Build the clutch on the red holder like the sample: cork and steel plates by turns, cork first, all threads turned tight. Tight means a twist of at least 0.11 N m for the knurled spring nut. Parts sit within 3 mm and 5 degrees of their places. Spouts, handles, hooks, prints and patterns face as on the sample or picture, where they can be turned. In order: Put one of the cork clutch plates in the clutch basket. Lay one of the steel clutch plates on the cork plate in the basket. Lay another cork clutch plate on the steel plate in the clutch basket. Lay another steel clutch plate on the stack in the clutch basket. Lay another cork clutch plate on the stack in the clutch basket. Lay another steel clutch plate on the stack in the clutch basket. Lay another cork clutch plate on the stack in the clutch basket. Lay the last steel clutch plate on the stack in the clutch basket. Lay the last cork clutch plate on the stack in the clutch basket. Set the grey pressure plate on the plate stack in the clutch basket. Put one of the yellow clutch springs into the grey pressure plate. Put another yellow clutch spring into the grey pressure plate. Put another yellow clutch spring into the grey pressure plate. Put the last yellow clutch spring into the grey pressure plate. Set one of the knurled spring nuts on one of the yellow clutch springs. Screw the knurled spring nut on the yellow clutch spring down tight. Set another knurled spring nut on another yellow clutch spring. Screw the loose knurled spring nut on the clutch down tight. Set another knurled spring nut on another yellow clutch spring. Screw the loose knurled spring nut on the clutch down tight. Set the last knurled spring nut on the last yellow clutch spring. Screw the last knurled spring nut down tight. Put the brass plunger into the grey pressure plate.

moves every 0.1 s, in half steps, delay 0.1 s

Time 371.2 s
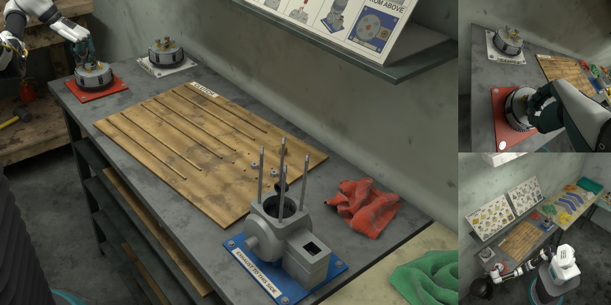C538 R387664582500600500600500490010t513534624i524558625m506559625r490541557l478541552e364627504

R499490498500470500500
R499490498500446500500
R499492496500420500500
R499496496500402500500t501500500i500501500m500502500r500500502l501500501
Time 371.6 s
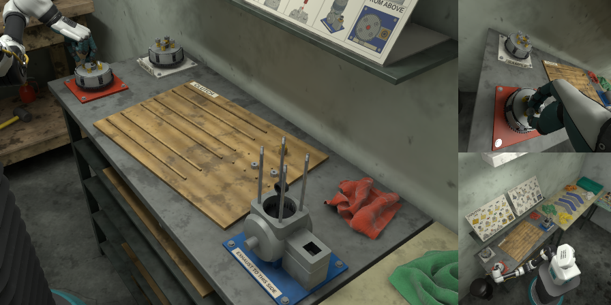C538 R387663582500600500599500512015t512531624i524560625m507562625r490541558l478540553e365630500

R499496496500398500500i500502500l501500503
R499498498500396500500t502499500i500503500m499502500r500498503l501499503
R499498498502396499500r500498503l500499503
R498496499502396499500t502499500r500499503l500499503
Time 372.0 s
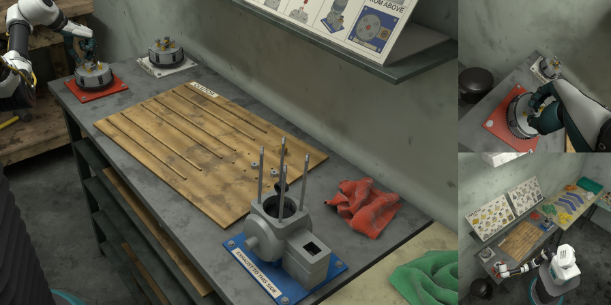C538 R387663582500600499560500580017t513531624i524562625m507564625r490540561l479539555e377640485

R497496497500398500500t501500501i500501501r500500502l500500502
R498496499501398502500r500500502l501500502
R498496499501396502500r500500502
R499496498498396501500l500500502
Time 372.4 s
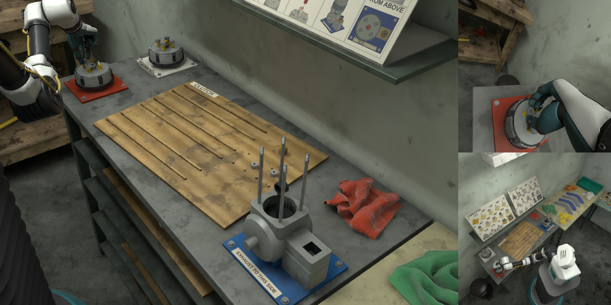C538 R387663581501600500500500600019t514530624i524564626m506564625r490539563l479539558e392640482

R499498498498398501500t501500500r500501501
R499498498499396502500r500501501
R498496499499398502500
R498498499501412502500
